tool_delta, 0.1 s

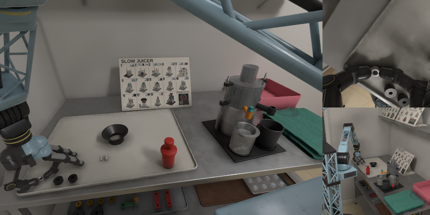R -392 490 343, 0 100 0, 68 0 74, 13, tips 0 -21 158, 30 117 164, 0 15 159, -30 116 164. Camera 500, 1 51 86, 100 -1 0

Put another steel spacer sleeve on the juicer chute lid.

R500499499501500500487t500502499i500492505m500495499r500492505
